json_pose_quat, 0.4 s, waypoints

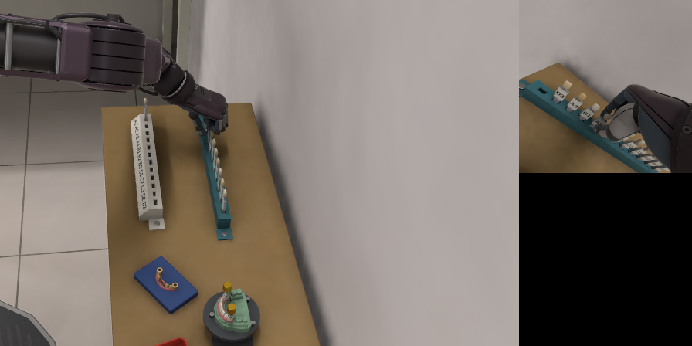R 594 -33 59, 10 -3 -99, 96 -25 10, 6, tips 13 26 105, 13 52 105, 5 37 62, -9 34 55, -18 33 50. Base. Camera 215 -922 908, 35 62 -70, 92 -38 12
{"arm": {"position": [0.594, -0.033, 0.059], "rotation": [0.042, 0.790, 0.611, 0.032], "gripper": 0.006, "thumb": [0.013, 0.026, 0.105], "index": [0.013, 0.052, 0.105], "middle": [0.005, 0.037, 0.062], "ring": [-0.009, 0.034, 0.055], "little": [-0.018, 0.033, 0.050]}, "base": [0.000, 0.000, 0.000]}

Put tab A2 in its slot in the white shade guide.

{"arm": {"position": [0.593, -0.033, 0.059], "gripper": 0.000, "thumb": [0.013, 0.032, 0.105], "index": [0.013, 0.047, 0.105], "little": [-0.018, 0.033, 0.049]}}
